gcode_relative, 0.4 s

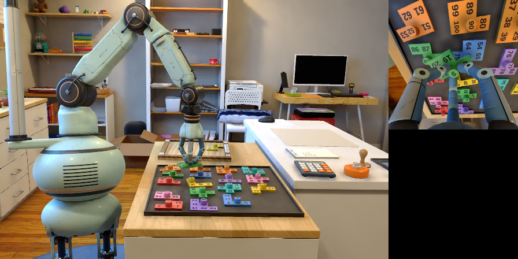R -268 -400 796, 0 2 -100, -77 -63 -1, 17, tips 0 -15 147, 15 9 146, -14 8 146. Base. Camera -1521 -6 1197, 93 -30 -21, -30 -95 2

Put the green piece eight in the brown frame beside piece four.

G91 G1 X67.4 Y-62.9 Z-0.8 A-0.3 B0.0 C17.0 S1.8
M100 (thumb) 0.0 1.1 -0.8
M100 (index) -0.9 -0.2 -0.5
